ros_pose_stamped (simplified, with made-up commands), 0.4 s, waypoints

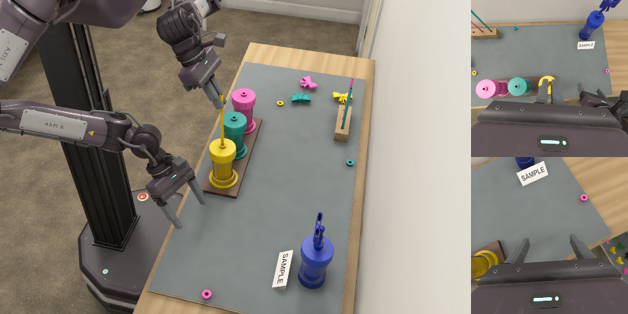R 333 -309 895, 53 -22 -82, -38 -93 1, 83. L 360 -117 1096, 50 -8 -86, -16 -99 0, 6. Base. Camera 614 -995 1823, -17 69 -71, 97 24 1
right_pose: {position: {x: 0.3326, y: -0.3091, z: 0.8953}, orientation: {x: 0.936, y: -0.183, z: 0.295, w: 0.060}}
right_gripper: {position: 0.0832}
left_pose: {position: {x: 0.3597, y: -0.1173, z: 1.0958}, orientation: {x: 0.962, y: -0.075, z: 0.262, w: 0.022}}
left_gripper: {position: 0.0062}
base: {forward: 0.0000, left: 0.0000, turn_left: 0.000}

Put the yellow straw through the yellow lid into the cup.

right_pose: {position: {x: 0.3328, y: -0.3086, z: 0.8949}, orientation: {x: 0.936, y: -0.182, z: 0.296, w: 0.061}}
left_pose: {position: {x: 0.3596, y: -0.1170, z: 1.0242}, orientation: {x: 0.964, y: -0.075, z: 0.256, w: 0.020}}
left_gripper: {position: 0.0003}
base: {forward: -0.0003, left: 0.0006, turn_left: 0.001}
